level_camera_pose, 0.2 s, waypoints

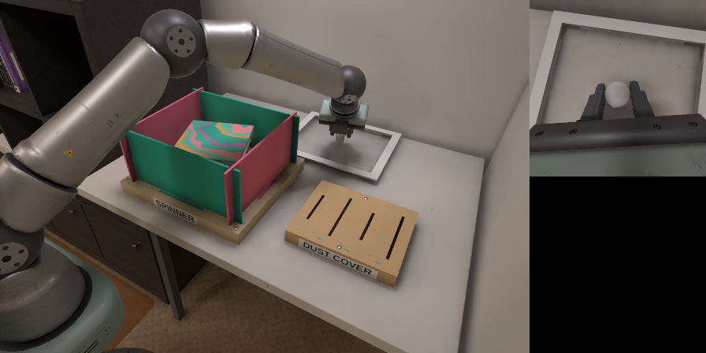R 207 464 810, 15 82 55, 96 0 -27, 33. Base. Camera 507, 0 61 80, 100 0 0
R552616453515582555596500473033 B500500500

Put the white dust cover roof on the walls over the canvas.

R552608453515582555596500473000
